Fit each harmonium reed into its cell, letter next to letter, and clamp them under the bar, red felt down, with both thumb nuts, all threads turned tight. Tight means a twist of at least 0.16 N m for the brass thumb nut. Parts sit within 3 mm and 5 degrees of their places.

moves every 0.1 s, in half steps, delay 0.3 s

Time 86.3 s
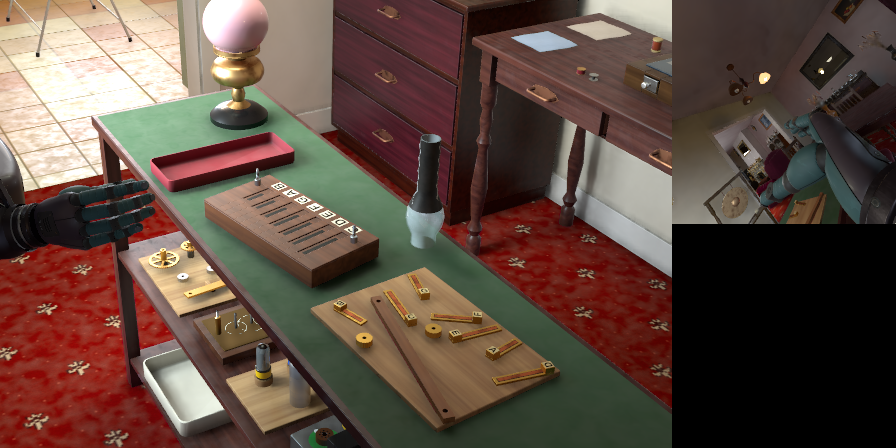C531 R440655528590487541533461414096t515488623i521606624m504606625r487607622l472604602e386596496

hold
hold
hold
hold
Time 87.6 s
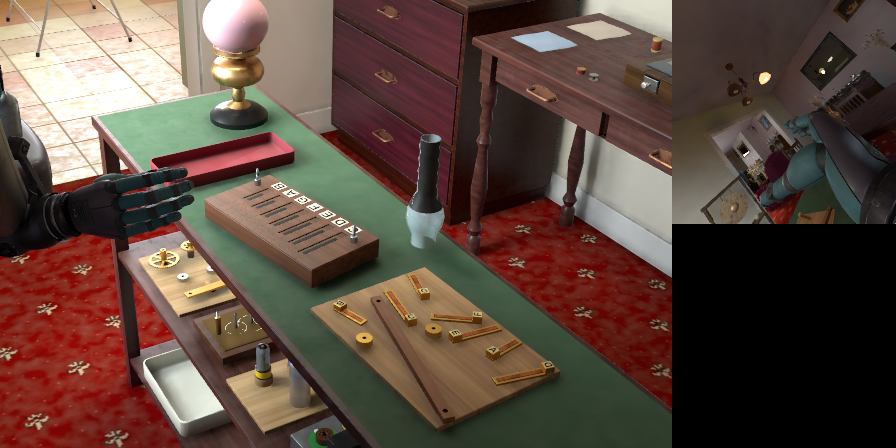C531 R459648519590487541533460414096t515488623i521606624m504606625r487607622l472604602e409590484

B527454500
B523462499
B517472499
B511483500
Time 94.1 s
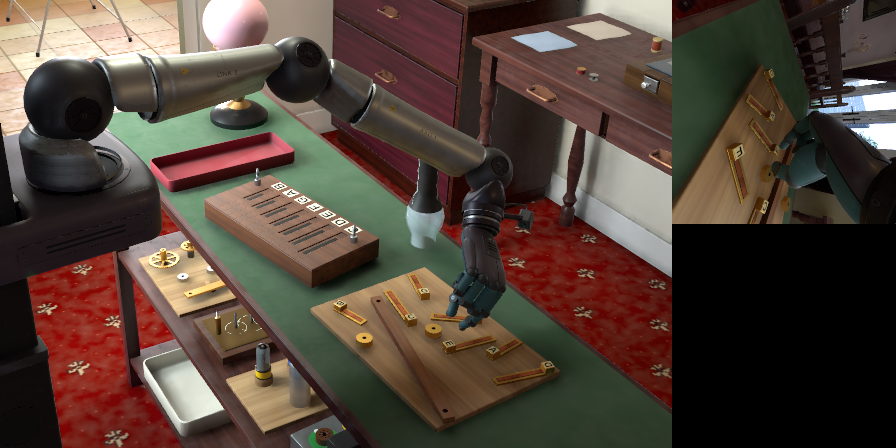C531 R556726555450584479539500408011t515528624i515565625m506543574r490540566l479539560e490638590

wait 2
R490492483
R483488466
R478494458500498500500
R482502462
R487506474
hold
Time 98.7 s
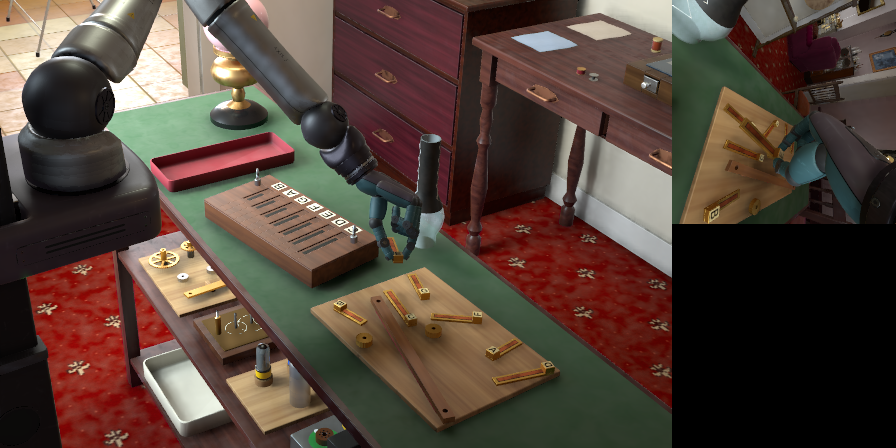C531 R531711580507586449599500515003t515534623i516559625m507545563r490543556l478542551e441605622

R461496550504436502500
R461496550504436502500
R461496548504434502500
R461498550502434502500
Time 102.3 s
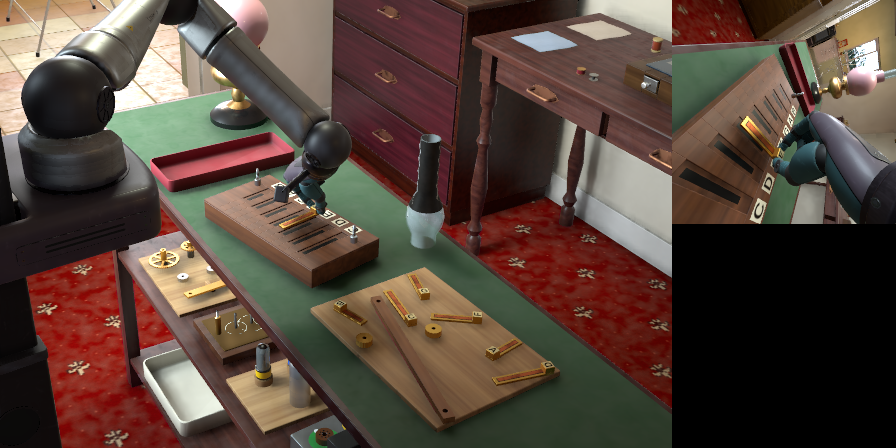C531 R498721632531590531433498574003t516534623i516559625m507545562r490543556l478542551e439621626

R500510498
hold
hold
hold
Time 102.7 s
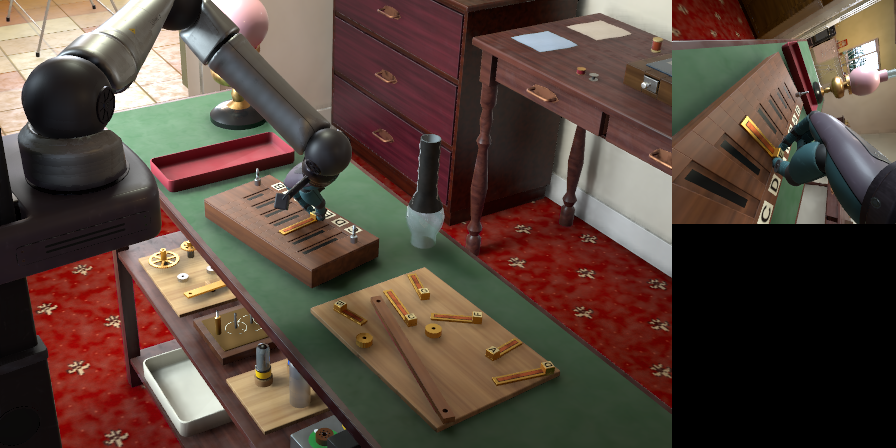C531 R498724632531590531433498574003t516534623i516559625m507545562r490543556l478542551e440623626

R500500496t501511497i501488496
R500502496t500504499i500496499
Rt500499500i500501500
R500496498t500496500i500503500
R500478498t501497500
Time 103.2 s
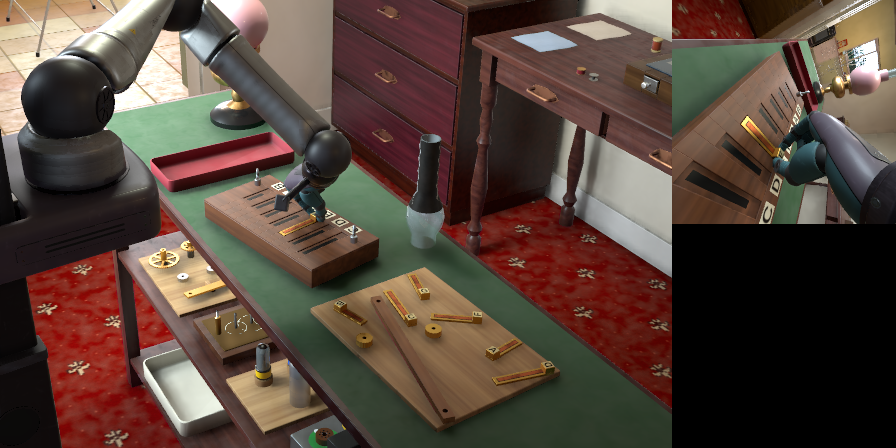C531 R498725632531590531433498574003t516534623i516560625m507545562r490543556l478542551e440624626

R505456492500502498500e490476499
R525442472502510496500e500470496
R548444447505520492500t500499500i500501500m500500502r500499502l500499501e521474490
R572456423507528491500t499498501i500502500m500499507r500498506l501498505e548484483
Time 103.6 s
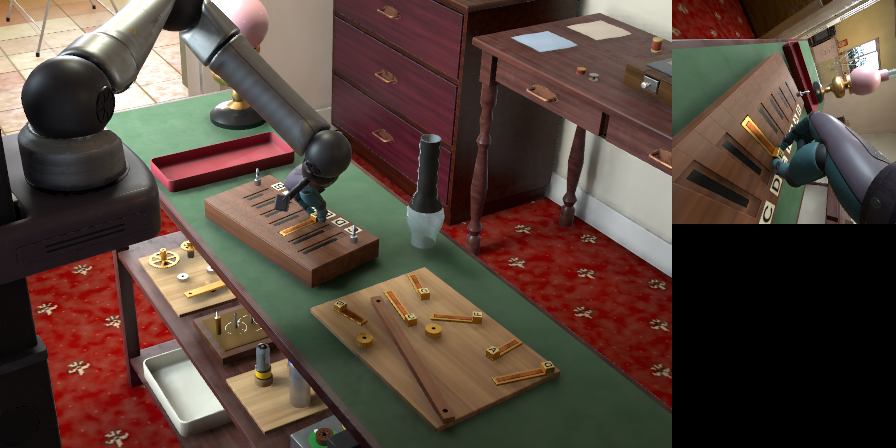C531 R498724632531590531433498574008t516531623i516563625m507545562r490543556l478542551e440623626

R586470408509532487500m500499505r500498504l501499504e567494477
R593480401508536485500m500499508r500497504l501499503e571504473
R595488401508536485500r500498504l501498503e576508470
R595494399506536484500m500500505e574514467
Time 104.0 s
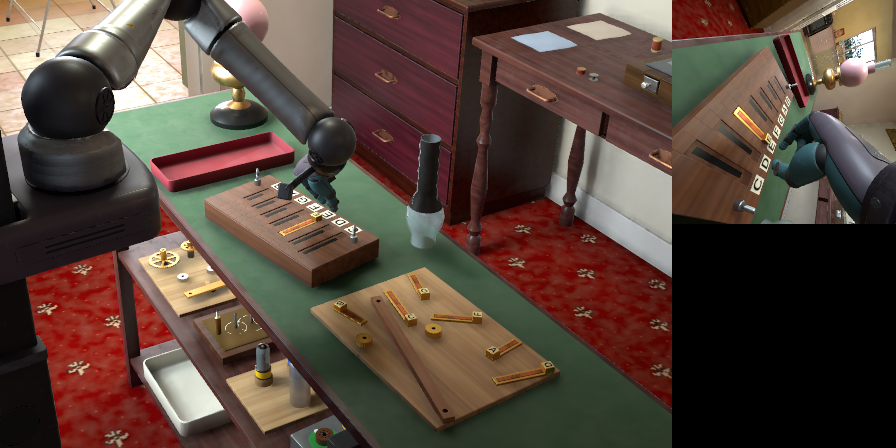C531 R505715626537588529440498580009t516530624i516564625m507544565r490542558l478540552e442619625

R595498399506536484500e574520465
R595504399506536483500m499500502r500500502l500500501
R595506401504538482500r500501501l500501501
R597512401504538482500r500501501
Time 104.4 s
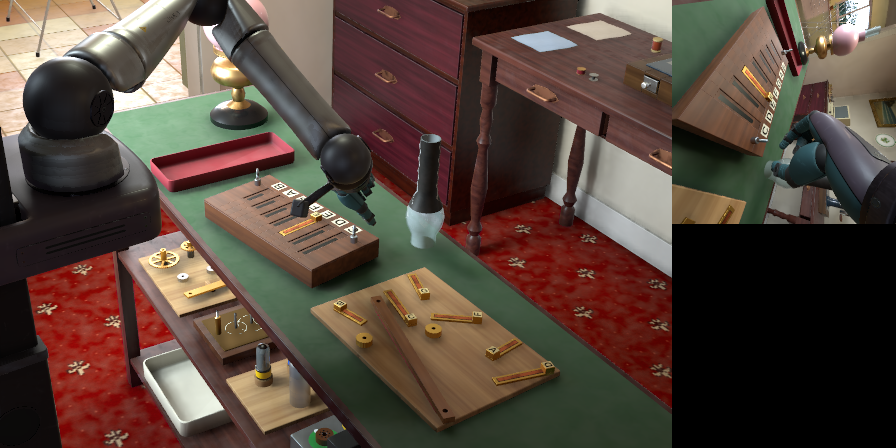C531 R521712609550583524458499591011t515529624i516565625m507543572r490539563l479538557e455619620

R594514403502538482500i499500500r500501501l500501501e561530458
R594520403502536482500e559538456
R592526405500536484500l500500501
R588536410500534484500
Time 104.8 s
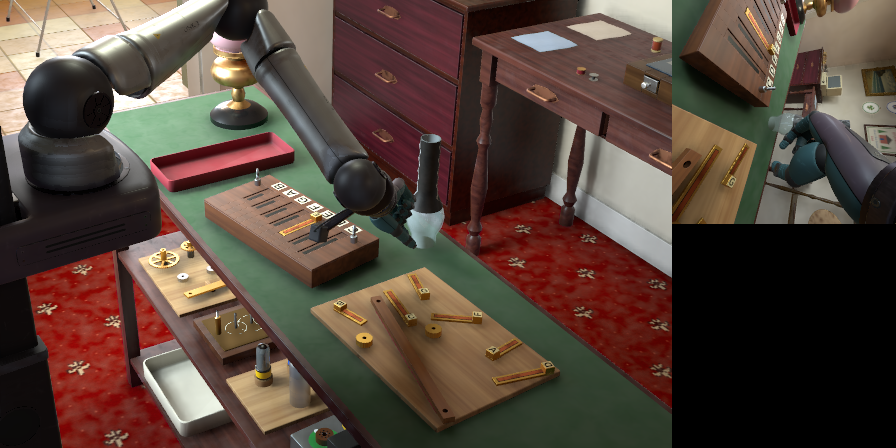C531 R539713592562577514478499598011t515529624i516565625m506543574r490540565l479539558e468623613

R578544422499530486500
R558548442499522488500
R536546461499514492500
R516532482498508496500
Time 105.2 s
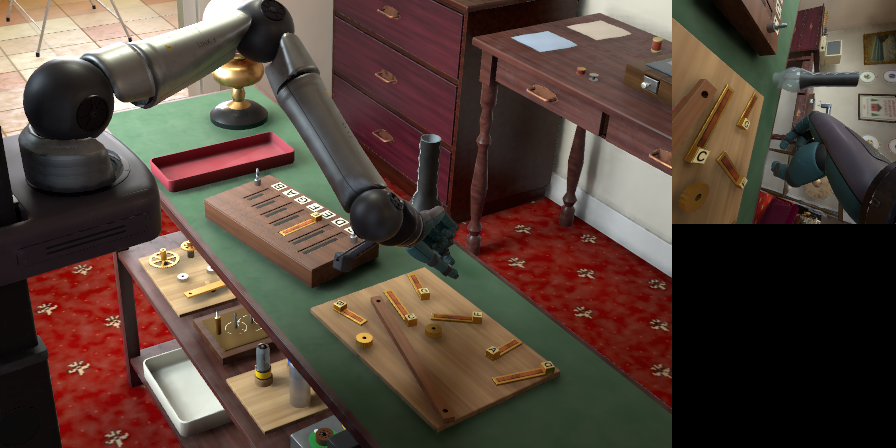C531 R555717576570571500499500600011t515529624i515565625m506543574r490540566l479539559e478629605

R505516490
hold
hold
hold
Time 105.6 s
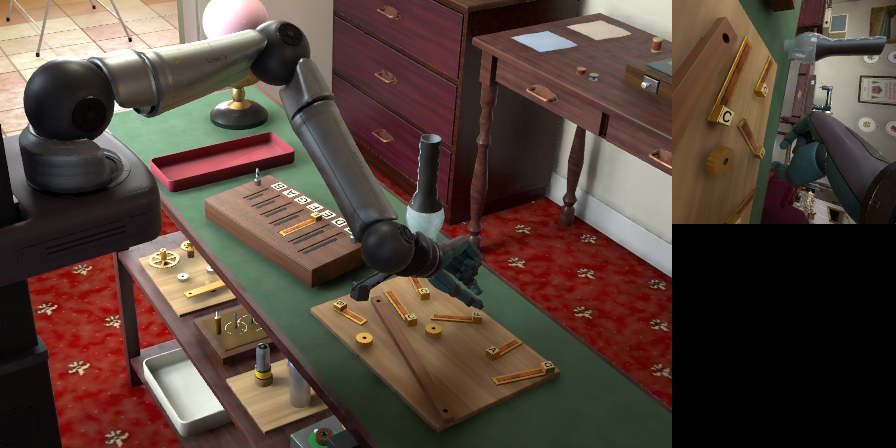C531 R564725568574567492510500599011t515529624i515565625m506543574r490540566l479539559e483636600

hold
hold
hold
R498498502
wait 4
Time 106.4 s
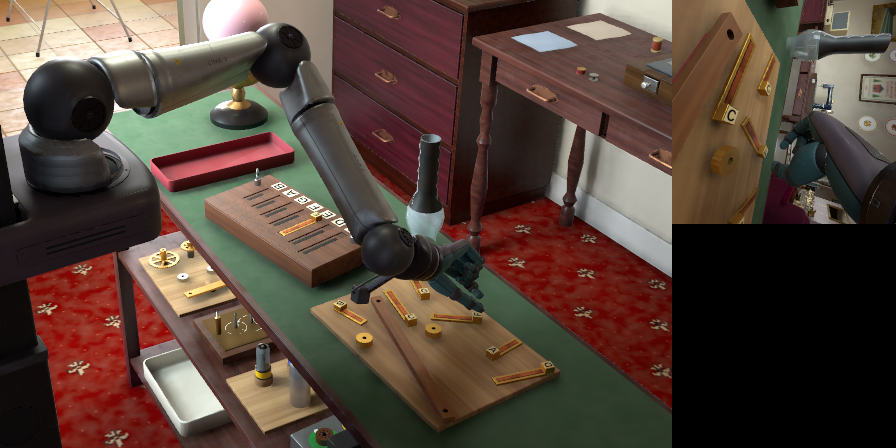C531 R564726567574567492511500599011t515529624i515565625m506543574r490540566l479539559e483636600

R498514496
R499526494
R499534494
R500530496e500528496
R498522498
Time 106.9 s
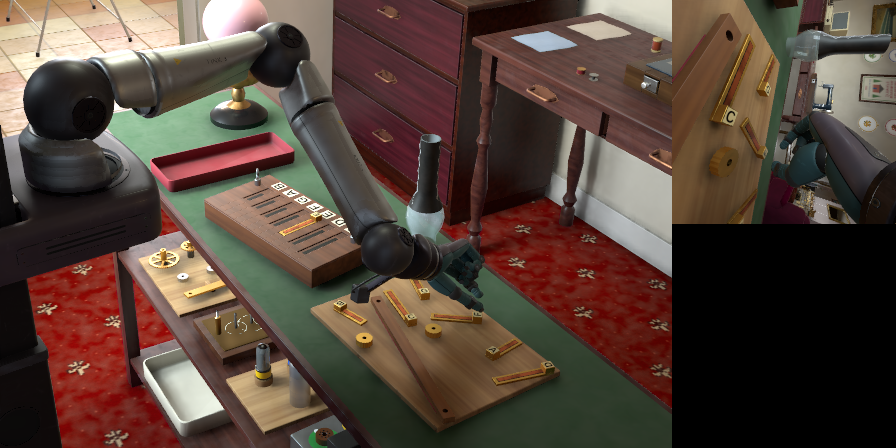C531 R564727568574567492511500599011t515529624i515565625m506543574r490540566l479539559e483637599

R498516498
hold
R498504498
hold
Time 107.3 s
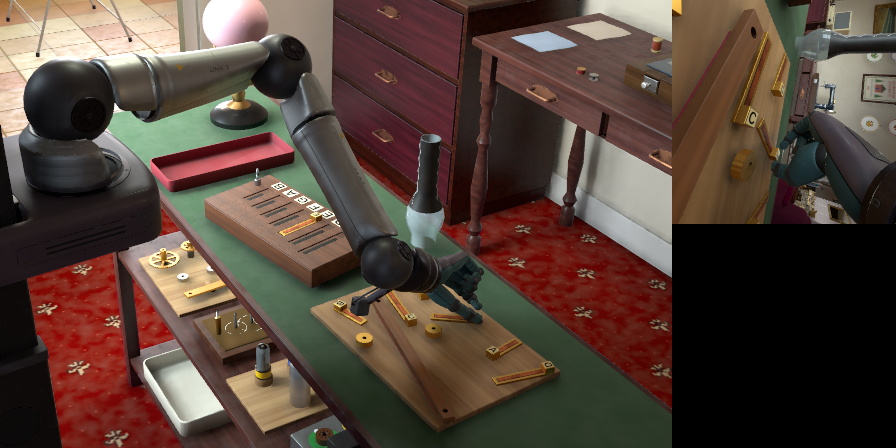C531 R564732567574567492511500599011t515529624i515565625m506543574r490540566l479539559e484641599

R498500498
hold
hold
Rt500505500i501495500
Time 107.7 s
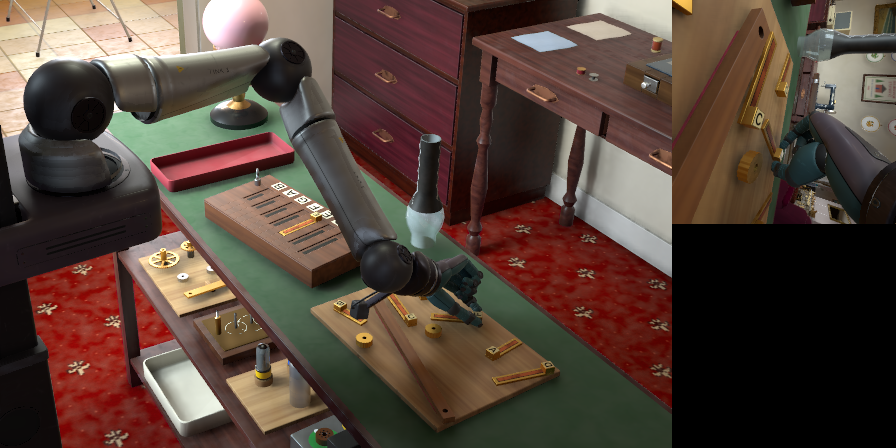C531 R564733567574567492511500599011t515529624i515565625m506543574r490540566l479539559e484642598

hold
Rt500505500
Rt500505500i500495500
Rt500504499i500496499
R500496498t501510497i501490497m500500498r500500498l500501498
R500478498t502516494i503484494m501500497r500500497l501500497
